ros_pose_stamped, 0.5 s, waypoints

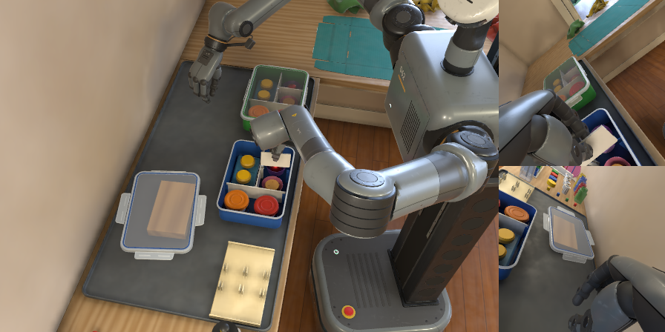R 583 -272 143, 0 0 -100, 67 75 0, 4, tips 17 32 124, 25 60 125, 6 44 75, -13 40 67. L 413 -47 132, 1 1 -100, 22 98 1, 0, tips 17 -39 123, 24 -54 125, 6 -53 125, -13 -42 57. Camera 549 785 1126, -5 -63 -78, -100 7 0
right_pose: {position: {x: 0.5826, y: -0.2720, z: 0.1428}, orientation: {x: 0.356, y: 0.935, z: -0.002, w: 0.000}}
right_gripper: {position: 0.0035}
right_thumb: {thumb_x: 0.0169, thumb_y: 0.0321, thumb_z: 0.1237}
right_index: {index_x: 0.0247, index_y: 0.0602, index_z: 0.1249}
right_middle: {middle_x: 0.0056, middle_y: 0.0439, middle_z: 0.0749}
right_ring: {ring_x: -0.0131, ring_y: 0.0405, ring_z: 0.0668}
left_pose: {position: {x: 0.4128, y: -0.0466, z: 0.1324}, orientation: {x: 0.108, y: 0.994, z: 0.007, w: 0.003}}
left_gripper: {position: 0.0000}
left_thumb: {thumb_x: 0.0167, thumb_y: -0.0392, thumb_z: 0.1232}
left_index: {index_x: 0.0241, index_y: -0.0539, index_z: 0.1247}
left_middle: {middle_x: 0.0056, middle_y: -0.0534, middle_z: 0.1246}
left_ring: {ring_x: -0.0135, ring_y: -0.0421, ring_z: 0.0570}

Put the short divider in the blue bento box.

right_pose: {position: {x: 0.5823, y: -0.2717, z: 0.1431}, orientation: {x: 0.356, y: 0.935, z: -0.001, w: 0.000}}
right_gripper: {position: 0.0033}
right_thumb: {thumb_x: 0.0165, thumb_y: 0.0317, thumb_z: 0.1237}
right_index: {index_x: 0.0246, index_y: 0.0601, index_z: 0.1249}
right_middle: {middle_x: 0.0056, middle_y: 0.0440, middle_z: 0.0744}
right_ring: {ring_x: -0.0131, ring_y: 0.0405, ring_z: 0.0669}
left_pose: {position: {x: 0.4103, y: -0.0582, z: 0.1197}, orientation: {x: 0.136, y: 0.991, z: 0.004, w: 0.003}}
left_thumb: {thumb_x: 0.0180, thumb_y: -0.0520, thumb_z: 0.1185}
left_index: {index_x: 0.0231, index_y: -0.0463, index_z: 0.1219}
left_middle: {middle_x: 0.0056, middle_y: -0.0472, middle_z: 0.1217}
left_ring: {ring_x: -0.0133, ring_y: -0.0413, ring_z: 0.0576}
